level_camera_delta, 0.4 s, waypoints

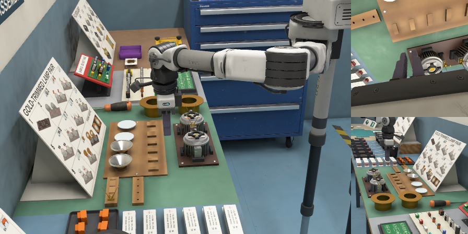R -39 620 1210, 2 100 1, -6 -1 100, 12. Base. Camera 741, -1 43 90, 100 2 0

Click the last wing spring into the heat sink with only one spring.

R399529373500500501500 B500500500
